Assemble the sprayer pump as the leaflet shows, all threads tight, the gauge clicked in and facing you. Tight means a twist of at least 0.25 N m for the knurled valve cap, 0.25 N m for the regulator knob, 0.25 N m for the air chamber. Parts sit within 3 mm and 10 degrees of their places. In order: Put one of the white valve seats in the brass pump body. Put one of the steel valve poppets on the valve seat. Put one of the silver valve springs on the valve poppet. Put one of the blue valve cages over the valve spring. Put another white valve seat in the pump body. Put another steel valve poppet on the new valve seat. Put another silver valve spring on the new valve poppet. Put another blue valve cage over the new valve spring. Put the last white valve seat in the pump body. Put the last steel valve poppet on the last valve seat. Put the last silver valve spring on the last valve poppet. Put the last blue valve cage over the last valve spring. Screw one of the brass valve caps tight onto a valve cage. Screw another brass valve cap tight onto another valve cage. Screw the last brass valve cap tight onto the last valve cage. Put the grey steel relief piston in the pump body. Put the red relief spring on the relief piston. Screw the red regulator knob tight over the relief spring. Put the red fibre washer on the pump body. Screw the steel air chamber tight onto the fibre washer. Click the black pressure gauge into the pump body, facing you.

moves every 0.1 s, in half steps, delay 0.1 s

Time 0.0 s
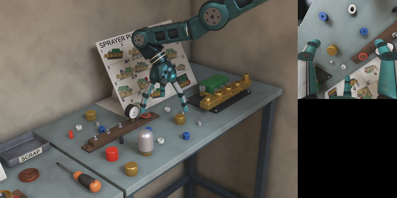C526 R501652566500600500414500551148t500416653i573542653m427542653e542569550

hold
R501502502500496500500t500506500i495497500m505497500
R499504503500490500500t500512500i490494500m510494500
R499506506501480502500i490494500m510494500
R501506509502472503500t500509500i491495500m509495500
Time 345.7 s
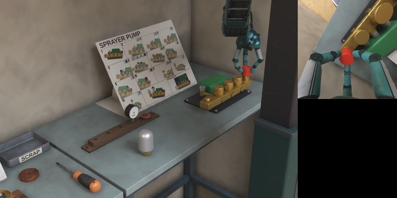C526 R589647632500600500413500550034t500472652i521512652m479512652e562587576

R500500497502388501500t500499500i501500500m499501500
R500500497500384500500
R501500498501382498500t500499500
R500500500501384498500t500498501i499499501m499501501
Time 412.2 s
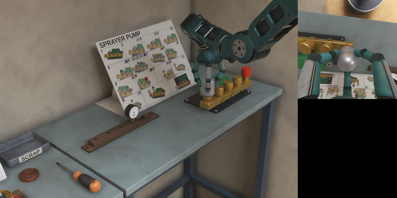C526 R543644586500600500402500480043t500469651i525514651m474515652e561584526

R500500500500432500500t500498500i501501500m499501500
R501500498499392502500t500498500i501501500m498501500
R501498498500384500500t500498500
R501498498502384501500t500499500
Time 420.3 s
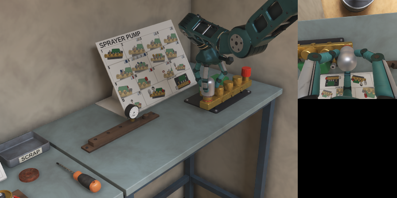C526 R543644586500600500405500468044t500469652i526515652m474515652e563587523

R501498498500384500500t500498500
R501498498500384500500i501501500
R500500500502384501500t500501501i499499501m502499501
R502502501502386501500t500503501i498499501m504498501
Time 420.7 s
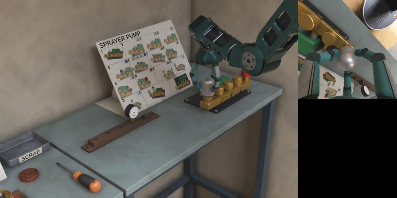C526 R543644585500600499463499407048t500466652i527515652m472516652e571596512

R502500501502394501500i498499500m504498500
R502500501502434501500t500503499i495497498m505497498
R502500501502486501500t500510496i485491493m514492493
R501500498500544500500t500517493i477486488m522487488
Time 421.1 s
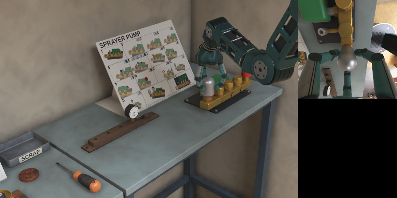C526 R543644586500600500523500403043t500469652i525515652m475515653e576598510

R500500500500590500500t500517493i477487488m523487488
R500500500500612500500t500518493i476486488m524486488
R500498500500616500500t500518492i476486487m524486487
R500498500500616500500t500519492
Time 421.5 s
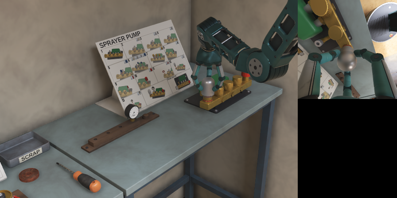C526 R543645586500600500458500409040t500470651i524514652m476514652e569594515

R500498500500616500500
R500498500500616500500
R501498498498608499500
R503498500498566499500
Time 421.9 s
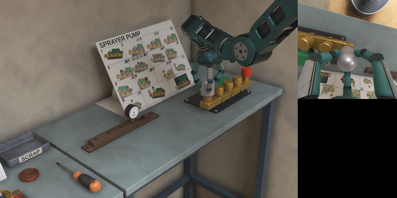C526 R543645586500600500404500473040t500470651i524514652m476514652e561583527

R503498500498524499500
R503498497500504500500
hold
hold
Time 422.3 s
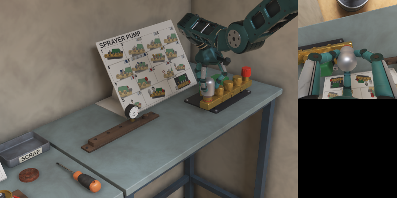C526 R543645586500600500400500494040t500470651i524514652m476514652e560581529

Rt500514495i481489491m519489491
R501498498500490500500t500505499i493496498m507496498
R501498498500450500500t500499500i501500500m499500500
R501500498500406503500t500499500
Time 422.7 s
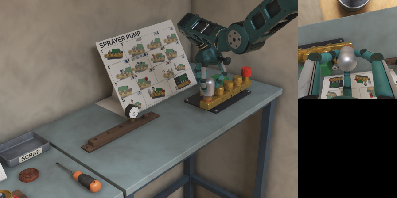C526 R543644586500600500402500478042t500469652i525514652m475514652e561583526

R501500498502386501500t500498500i501501500m499501500
R501500498500382500500t500498500i501501500m498501500
R501500498500382500500t500498500i502501500
R500500500502384501500i499499500
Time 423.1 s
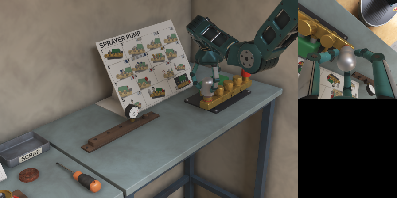C526 R543644585501600498453499412047t500467652i526515652m473516652e569594515

R500500500503384503500t500507498i491495497m509495497
R500498503503392503500t500516495i480489492m520489492
R500498503503434503500t500522492i474485486m527485486
R500498503502486501500m524486487
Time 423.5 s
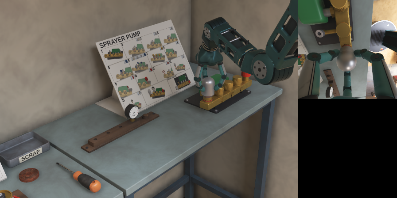C526 R544645585501600500522500403040t500469651i523514651m476514651e576598510

R499498502500544500500
R499498502500590500500
R499498502502612501500
R499498502502616501500
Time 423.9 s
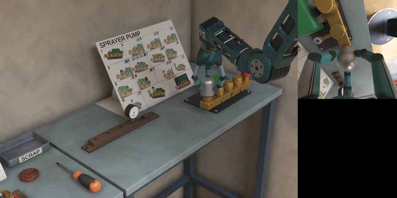C526 R543645585500600500468500405040t500469651i523513651m476514651e571596512

R500498503500616500500
R502498501498616499500
R502498501498616499500
R502498501498608499500
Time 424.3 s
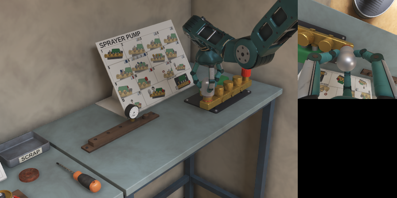C526 R543645586499600500407499464040t500469651i523513651m476514651e563586523

R504498501500568497500
hold
hold
R504498498499500502500
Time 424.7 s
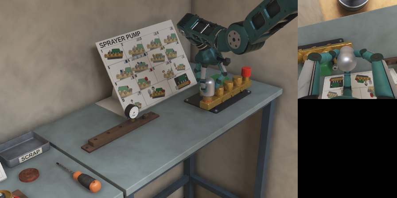C526 R543645586501600501400501493040t500470651i523513651m476514651e560581528

hold
hold
Rt500515495i481489491m518490492
R504498498500490500500t500505499i493496498m507496498
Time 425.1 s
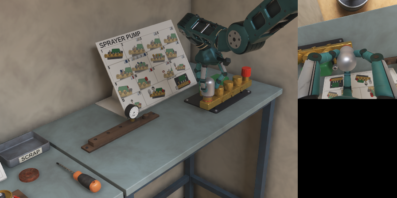C526 R543645586500600500400500493040t500470651i523513651m476514651e560581528

R503498500500450500500t500499500i501500500m499500500
R503500500500408500500t500499500
R504500498500388500500t500498500i501501500m498501500
R503500497500384500500t500498500i501501500m498501500
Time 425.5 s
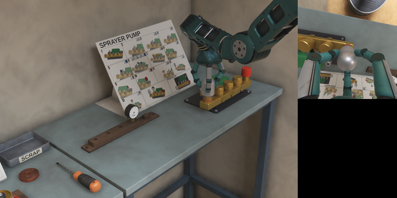C526 R543644586500600500420500440045t500468652i526515652m474515652e565590520

R501502498500384500500
R500502500500384500500t500502501i499499501m501499501
R500500500502384501500t500504501m503498501
R502500501502392501500i498499500
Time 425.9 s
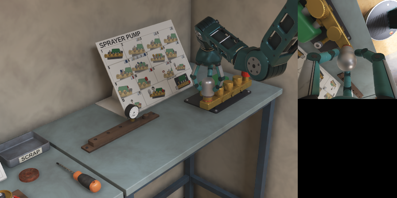C526 R543644585501600499495499400045t500468653i526515653m474515653e573597511

R502500501502434501500t500504499i495497498m504498499
R502500501500486503500t500511495i485491493m514492493
R500500500499544502500t500517492i477487488m522487488
R498500499500590500500t500515494i480488490m520489490
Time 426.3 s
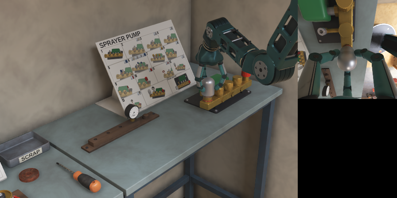C526 R543645586500600499509499400042t500470652i524514652m475515652e575598510

R498498499501612498500t500517493i478487489m522487489
R500498500500616500500t500519492i475486487m525486487
R500498500500616500500t500520492i474485486m526485486
R500498500501616498500
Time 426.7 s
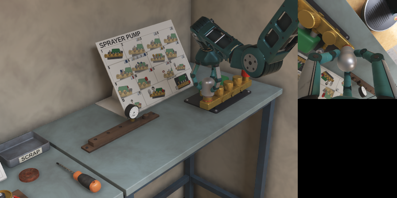C526 R543645586499600500431499427041t500470652i524514652m475514652e567592517

R500498500500616497500
R500498500498608499500
R503496500500568500500
R503496500500526500500i476486487
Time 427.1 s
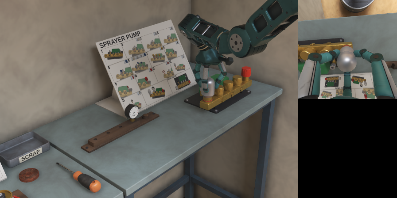C526 R543645586500600500401500490040t500471651i523514652m475514652e561582528

Rt500518493m525486487
Rt500517493i477487488m524486488
hold
Rt500516494i478488489m523487489
hold
R500496500
Rt500515494i478489489m522487489
Ri479489489m522488489
Ri479489490
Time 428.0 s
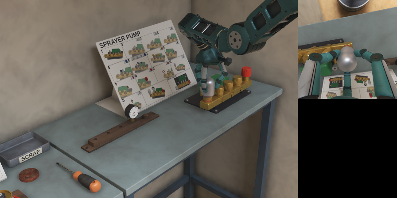C526 R543645586500600500400500491040t500471652i524514652m475514652e560582528

Ri479489490
Rt500508498i489494496m512494496
Rt500499500i499500500m501500500
Ri501500500m499500500
Rt500499500i501501500m499501500
Rt500498499i501501499m498501499
Ri501501499
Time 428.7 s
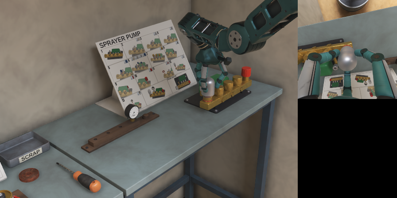C526 R543644586500600500400500492046t500468652i526515652m473516652e560581528

Rt500494500i506504500m495503500
Rt500496501
Rt500496501
hold
R500498500500498500500
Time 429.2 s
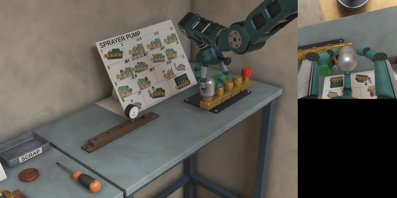C526 R543644586500600500400500493057t500463652i532518652m468518652e560581528

R500494500500496500500
R501490498500492500500
R501488498500490500500
R500488500500492500500
